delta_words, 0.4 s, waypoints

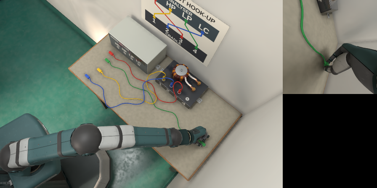R 272 1073 150, 42 82 -39, 73 -4 69, 2, tips 14 33 124, 16 56 125, 7 44 73. Camera 1087, -1 94 35, 100 2 0

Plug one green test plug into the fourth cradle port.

R up 5 away 1 tipaway 1 cw 1 close 2t502506499i501496499m500500496
